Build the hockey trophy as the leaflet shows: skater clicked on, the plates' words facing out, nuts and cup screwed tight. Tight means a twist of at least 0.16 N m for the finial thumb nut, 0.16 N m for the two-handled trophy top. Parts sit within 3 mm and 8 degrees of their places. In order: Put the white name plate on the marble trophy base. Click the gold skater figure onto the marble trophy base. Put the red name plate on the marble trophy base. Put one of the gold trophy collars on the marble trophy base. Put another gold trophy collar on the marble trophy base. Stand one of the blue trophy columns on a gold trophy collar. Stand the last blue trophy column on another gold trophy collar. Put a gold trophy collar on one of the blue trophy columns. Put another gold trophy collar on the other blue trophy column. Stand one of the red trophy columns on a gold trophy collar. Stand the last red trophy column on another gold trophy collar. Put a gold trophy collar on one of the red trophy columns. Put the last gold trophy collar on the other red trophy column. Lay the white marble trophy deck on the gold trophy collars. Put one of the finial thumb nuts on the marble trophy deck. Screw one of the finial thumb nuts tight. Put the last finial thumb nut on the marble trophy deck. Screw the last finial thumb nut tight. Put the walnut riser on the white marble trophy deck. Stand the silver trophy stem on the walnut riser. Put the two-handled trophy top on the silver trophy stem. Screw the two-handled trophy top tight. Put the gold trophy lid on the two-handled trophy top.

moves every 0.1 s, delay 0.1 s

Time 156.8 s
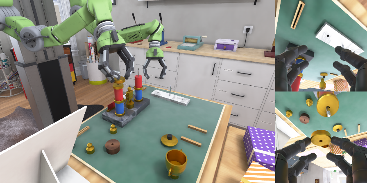C526 R483551380529584455584500554038t518473647i518527647m482519645r482482645e395527424 L519581451499590457600500497054t518535647i518465646m482465647r482534647e447534503

R523489556501493500500i499491498m500499500r500501500
R523493554500493500500t500507498i499490497m500498499r500502499
R523496550500493500500i499489497
R519499540501494500500i499490497
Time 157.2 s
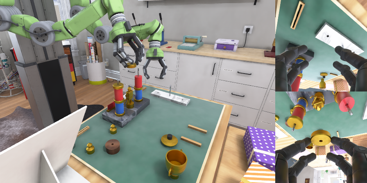C526 R494546405533584458578501563038t518473647i518527647m482519645r482482645e401523431 L519581451499590457600500497054t518535647i518465646m482465647r482534647e447534503

R512503527501494500500t500508498i499489497m500498500r500502500
R505509514501495499500t500509498i499487497m500497500r500503500
R500513504501497499500t500507499i499491498m500501501r500499501
R498509500t500504499i499494499m500505501r500495501
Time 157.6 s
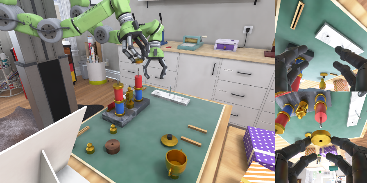C526 R500547418536585461573500569037t518474646i518527647m482517644r482484644e405522435 L519581451499590457600500497054t518535647i518465646m482465647r482534647e447534503

R498504499i499494499m500505501
Ri499493499
R499500500i499493498
hold
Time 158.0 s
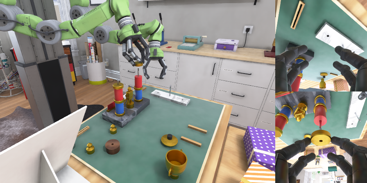C526 R500550418537585462572500569038t518473647i518527647m482521645r482480645e404523435 L519581451499590457600500497054t518535647i518465646m482465647r482534647e447534503

Rt500505499i499492498r500501500
Ri499492498m500499500
R497499499t500506499i499492498r500502500
Ri499492498
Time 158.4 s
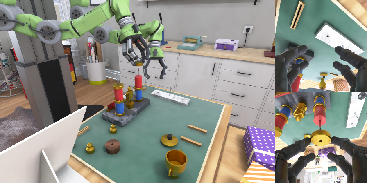C526 R500549418537585462572500570038t518473647i518527647m482521645r482480645e404523435 L519581451499590457600500497054t518535647i518465646m482465647r482534647e447534503

Ri499492499
Ri499493498r500499500
R499501500t500505498i499493498m500501500
R499503500499500500500t500504499i499493498
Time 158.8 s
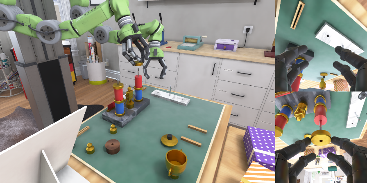C526 R499549418537585462572500570038t518473647i518527647m482520645r482481645e404523435 L519581451499590457600500497054t518535647i518465646m482465647r482534647e447534503

R499506499i499493499
R499510499499500500500i499493499
R499513499t500505499i499493499m500499500
R499513500i499492498
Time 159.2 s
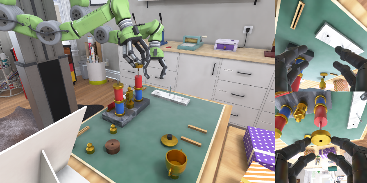C526 R500552418537584461572501569038t518473647i518527647m482521645r482480645e403524435 L519581451499590457600500497054t518535647i518465646m482465647r482534647e447534503

R498513500i499493498
R498509500i499493498
hold
R499501500
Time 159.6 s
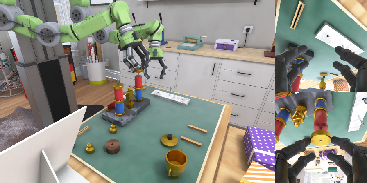C526 R500557418537584461572501569038t518473647i518527647m482520645r482480645e402525435 L519581451499590457600500497054t518535647i518465646m482465647r482534647e447534503

hold
R498501500
R498505500
R498512499
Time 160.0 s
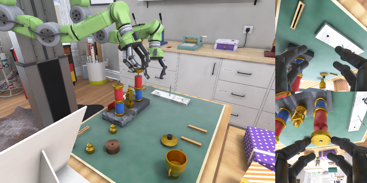C526 R500557418537584461572501570038t518473647i518527647m482520645r482480645e402525435 L519581451499590457600500497054t518535647i518465646m482465647r482534647e447534503

R498515499
R499512500
R499507500
Ri499494499m500501500
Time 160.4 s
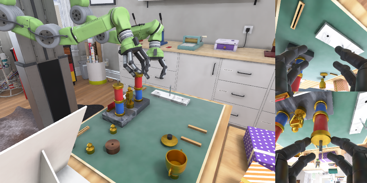C526 R500562418537584461572501569038t518473647i518527647m482520645r482480645e402527435 L519581451499590457600500497054t518535647i518465646m482465647r482534647e447534503

Ri499494499
Ri499493499
Ri499493499 Lr500501500
Rt500502499i499497499 L499497500502497500500t500506500i500495500m500494500r500506500
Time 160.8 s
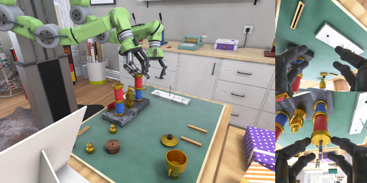C526 R500562418537584461572501570038t518473647i518527647m482521645r482480645e401527435 L519581451499590457600500497054t518535647i518465646m482465647r482534647e447534503

Rt500499500i500500499 L499493499504491500500t500508500i500492500m500492500r500508500
Rt500499500i500501500m500501500r500499500 L503497495508484500500i500493500r500507500
Rt500498500i500502500m500502500r500498500 L510507490512477501500
Rt500498500i500502500m500503500r500497500 L518516484514471503500
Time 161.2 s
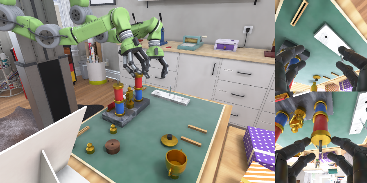C526 R500562418537584461572501570041t518472647i518528647m482521645r482480645e401527435 L521580450505594465599500515068t518542647i518458647m482458647r482542647e446533502

Rt500497500i500504500m500504500r500496500 L524524479516466505500
R501496497500499500500t500493500i500507500m500511501r500488501 L526526478515464507500
R503488494501498501500t500495500i500505500m500511501 L524524480513463508500
R503482489501497501500r500491501 L516520487510469507500
